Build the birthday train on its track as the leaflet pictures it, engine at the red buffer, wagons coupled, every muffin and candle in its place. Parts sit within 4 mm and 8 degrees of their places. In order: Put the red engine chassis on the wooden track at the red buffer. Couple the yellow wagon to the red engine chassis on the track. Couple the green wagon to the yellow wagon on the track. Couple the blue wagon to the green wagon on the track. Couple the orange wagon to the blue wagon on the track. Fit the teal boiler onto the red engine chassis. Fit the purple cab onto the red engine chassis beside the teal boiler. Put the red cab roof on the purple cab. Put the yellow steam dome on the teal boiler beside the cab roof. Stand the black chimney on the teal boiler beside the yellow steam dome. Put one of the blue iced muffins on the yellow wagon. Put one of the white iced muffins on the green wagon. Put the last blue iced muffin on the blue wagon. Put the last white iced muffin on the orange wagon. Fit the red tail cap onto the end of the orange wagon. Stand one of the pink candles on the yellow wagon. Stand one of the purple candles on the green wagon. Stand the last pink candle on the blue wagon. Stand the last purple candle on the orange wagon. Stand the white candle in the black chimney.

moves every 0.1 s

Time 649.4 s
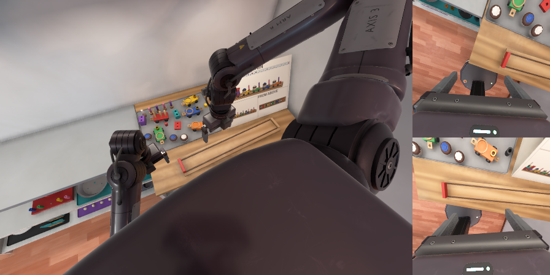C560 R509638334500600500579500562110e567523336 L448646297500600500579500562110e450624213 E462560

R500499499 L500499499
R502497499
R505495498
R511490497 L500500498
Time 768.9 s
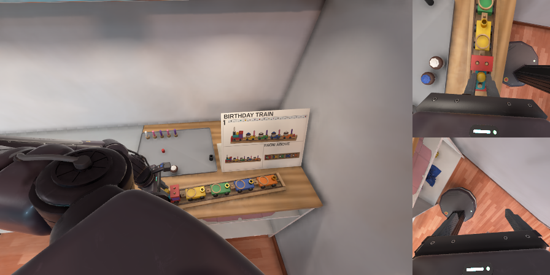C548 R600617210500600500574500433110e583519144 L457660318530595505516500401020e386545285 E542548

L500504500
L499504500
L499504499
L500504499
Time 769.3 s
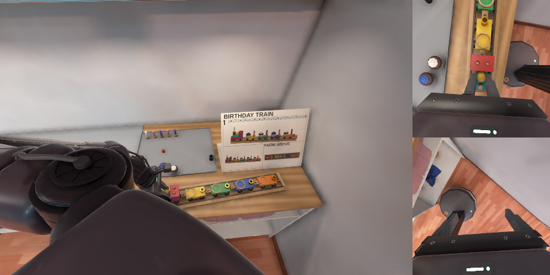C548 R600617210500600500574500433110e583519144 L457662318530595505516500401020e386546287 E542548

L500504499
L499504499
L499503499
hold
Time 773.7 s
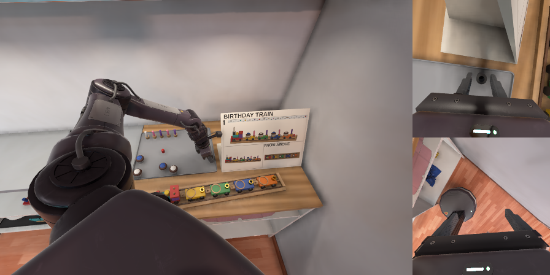C548 R600617209500600500574500433110e582519143 L504678372530595505516500401041e431564341 E542548

L500499499500499500460
hold
hold
hold
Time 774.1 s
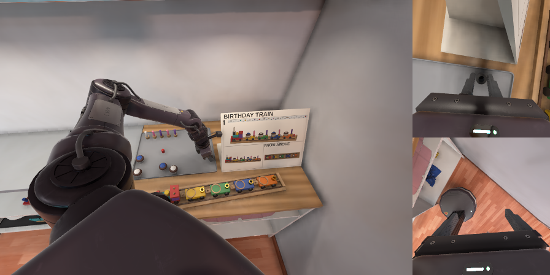C548 R600617209500600500574500433110e582519143 L504678372530595505517500401022e431564341 E542548

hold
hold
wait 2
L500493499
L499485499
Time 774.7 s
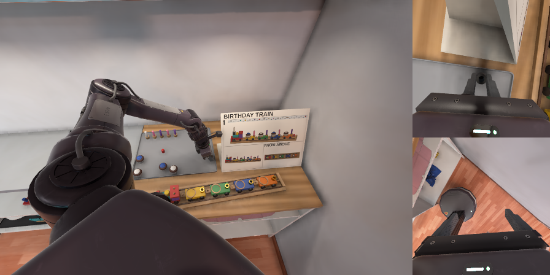C548 R600617209500600500574500433110e582519143 L504677372530595505517500401022e430564341 E542548

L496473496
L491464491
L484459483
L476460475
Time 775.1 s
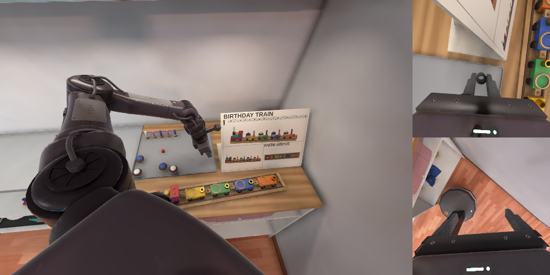C548 R600617209500600500574500433110e581519143 L501665369530595505517500401022e420559336 E542548

L468468466
L461479460
L458490456
L457497455e462495453
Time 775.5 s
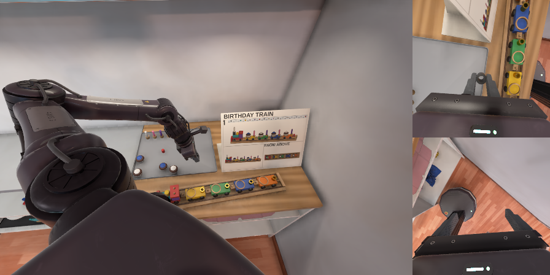C548 R600616209500600500574500433110e582519143 L485652352530595505517500401022e402555321 E542548

L457500455e464495449
L458500455500501500500e469492444
L458500455e475488441
L459500456
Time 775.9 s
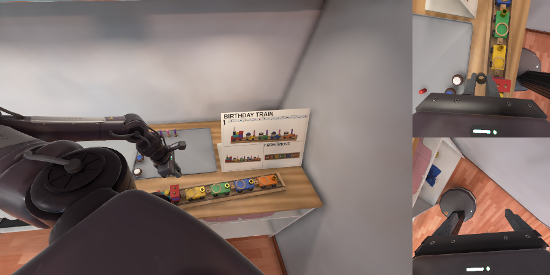C548 R600616210500600500574500433110e582519143 L468652335530595505516500401022e388551296 E542548

L463500461
L470500468
L478505477e498490468
L485509486
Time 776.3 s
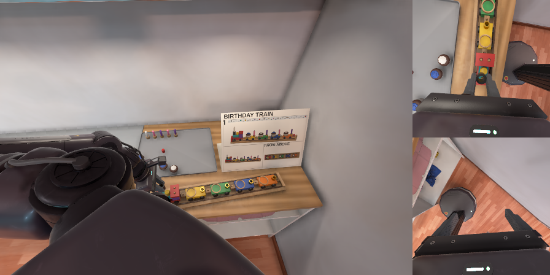C548 R600617210500600500574500433110e583519144 L454653320530595505516500401022e385544276 E542548

L492511493
L497510498
L500505500
L500501500
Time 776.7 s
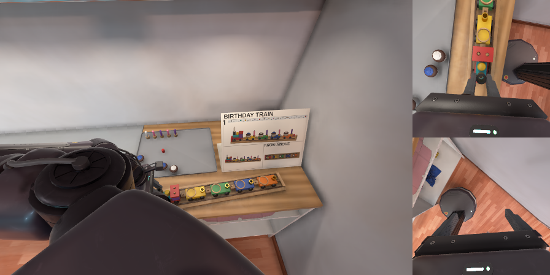C548 R600616210500600500574500433110e583519144 L451657317530595505516500401022e385544276 E542548

hold
hold
hold
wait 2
L499501499
